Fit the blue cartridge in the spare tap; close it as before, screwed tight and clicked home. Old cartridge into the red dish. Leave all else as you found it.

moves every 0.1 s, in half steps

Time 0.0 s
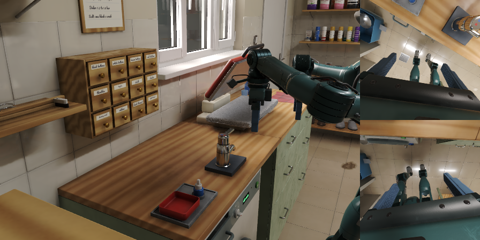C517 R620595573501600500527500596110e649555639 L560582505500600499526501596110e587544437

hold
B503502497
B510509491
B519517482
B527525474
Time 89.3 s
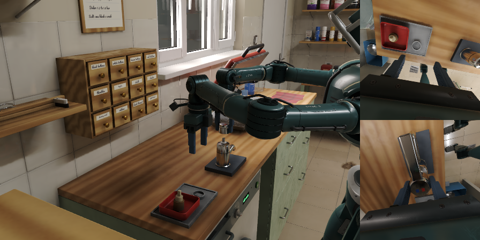C517 R542605554500600500587500450045e603553598 L513601502501600500552500585070e548553436

hold
hold
R499518503500502500500
R499534503500504500500
R499538503
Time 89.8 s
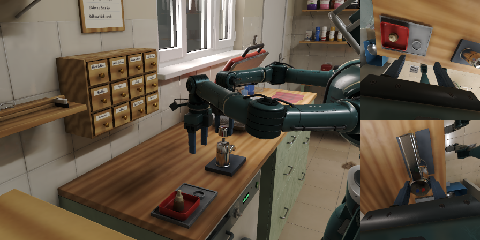C517 R542608554500600500586500449045e602555597 L513601502500600500552500586070e548553436

R501526502
R501520502
R500518500 L500500500
hold
R500506500
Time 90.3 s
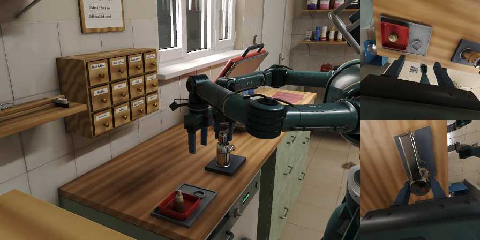C517 R542614555500600500586500449045e603558598 L513601502500600500552500586070e548553436

hold
hold
R500506500
R500512500
R500516500
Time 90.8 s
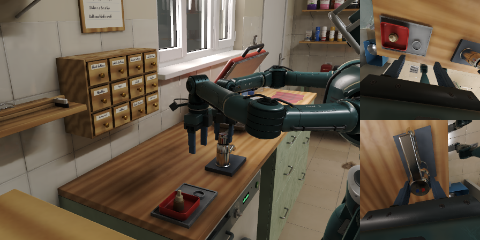C517 R542616555500600500586500449045e603559598 L513601502500600500552500586070e548553436

R500516500
R500520500
R500526500
hold
hold
R503516501
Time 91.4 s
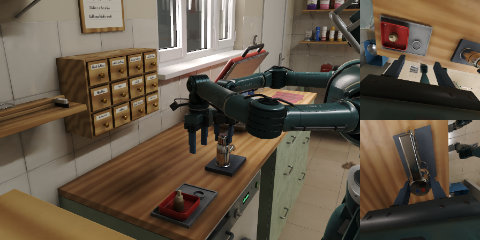C517 R541616555500600500586500449045e602559597 L513601502500600500552500586070e548553436

R503506501
R502498499
R502490499
R502488499 L500498500
hold
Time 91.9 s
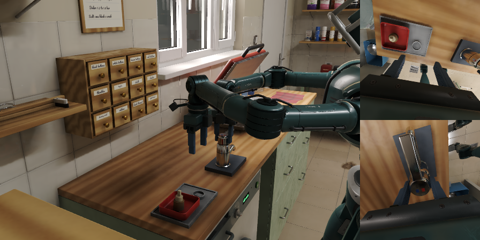C517 R541616555500600500586500449045e603559598 L512601502501600500552500586070e548553436

hold
hold
R502488499500500500535
hold
hold
hold
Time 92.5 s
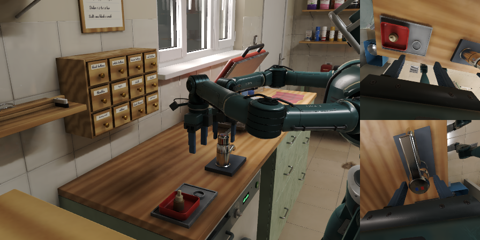C517 R542614554500600500586500449063e603558598 L513601502500600500552500586070e548553436

hold
hold
R500484500
R500456500
R503428505500500500530
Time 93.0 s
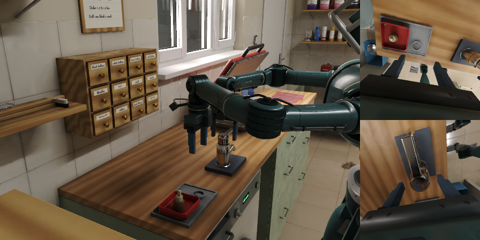C517 R542611555500600500586500449080e603556598 L512601502500600500552500586070e548553436

R509408513
R522418534
R538446561
R550476585
R555490595
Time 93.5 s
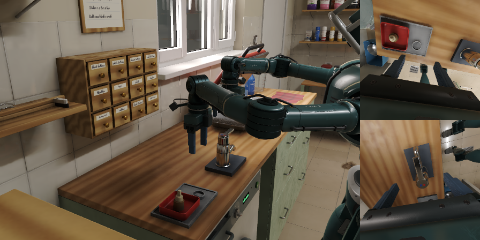C517 R547594564500600500586500449110e610549608 L512601502500600500552500586070e548553436

R557498594
R557500594
R553500587
R545500576
R533500553
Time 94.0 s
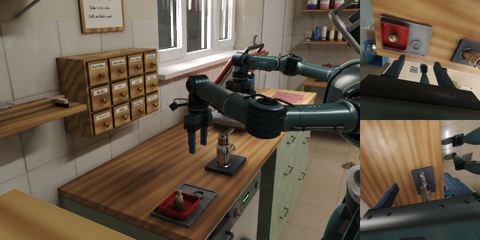C517 R563594589500600500586500449110e627550624 L513601502500600500552500586070e548553436

R514500524
hold
hold
R500500500
hold
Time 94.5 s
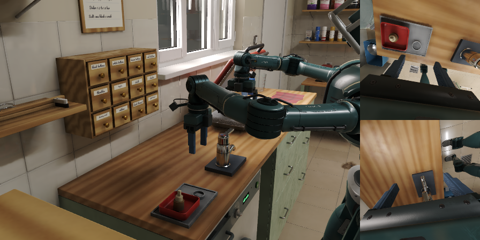C517 R565594592500600500586500449110e630550626 L512601502500600500552500586070e548553436

hold
hold
hold
hold
hold
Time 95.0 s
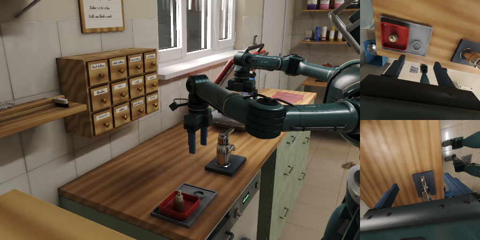C517 R565593592500600500586500448110e630550626 L512601502500600500552500586070e548553436

hold
hold
hold
hold
hold
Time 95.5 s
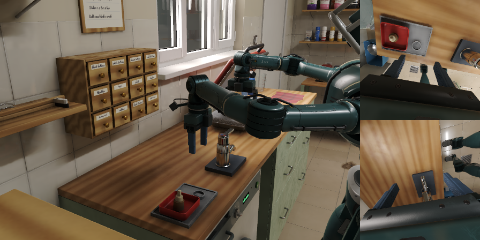C517 R565593592500600500586500448110e630550626 L512601502500600500552500586070e548553436

done
